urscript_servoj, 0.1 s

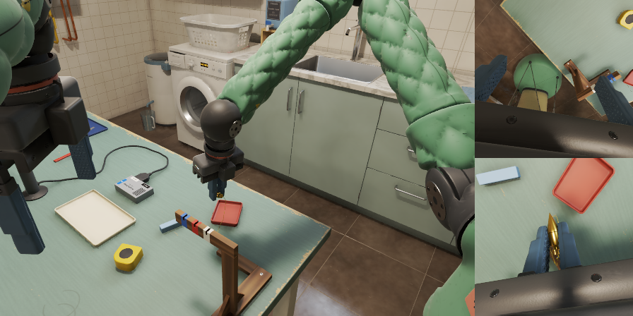R joints -18 130 12 132 -74 60 -77, 568 -387 130, 8 -10 -99, -79 -61 0, 12. L joints 123 25 -94 95 -60 97 -109, 697 -22 398, 0 0 -100, 0 -100 0, 110. Torso joints 507. Camera 498 247 622, 3 -85 -52, -100 -3 0
servoj([-0.3064, 2.2735, 0.2154, 2.3003, -1.2922, 1.0483, -1.3507]) # right
rq_move(226) # right
servoj([2.1478, 0.4346, -1.6420, 1.6593, -1.0398, 1.6936, -1.9029]) # left
rq_move(0) # left
set_torso([0.507])

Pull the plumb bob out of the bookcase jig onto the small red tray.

servoj([-0.3178, 2.2691, 0.1144, 2.3489, -1.5014, 0.9896, -1.2570]) # right
rq_move(254) # right
